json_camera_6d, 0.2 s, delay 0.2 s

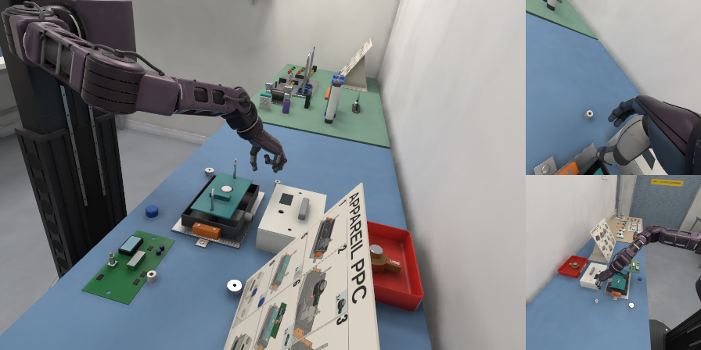R 6 -21 853, -11 84 54, 98 0 21, 41, tips 13 13 104, 20 66 105, 5 66 105, -8 34 55, -18 33 50. Base. Camera 1358, 11 -86 -50
{"arm": {"position": [0.006, -0.021, 0.853], "rotation": [-0.173, -0.547, 0.819, 0.978, 0.000, 0.207], "gripper": 0.041, "thumb": [0.013, 0.013, 0.104], "index": [0.020, 0.066, 0.105], "middle": [0.005, 0.066, 0.105], "ring": [-0.008, 0.034, 0.055], "little": [-0.018, 0.033, 0.050]}, "base": [0.000, 0.000, 0.000]}

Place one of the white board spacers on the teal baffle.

{"arm": {"position": [0.043, -0.012, 0.911], "rotation": [0.225, -0.477, 0.849, 0.968, 0.210, -0.138], "gripper": 0.040, "thumb": [0.012, 0.014, 0.104], "index": [0.020, 0.066, 0.105], "middle": [0.005, 0.066, 0.105], "ring": [-0.008, 0.034, 0.055], "little": [-0.018, 0.033, 0.050]}, "base": [0.000, 0.000, 0.000]}
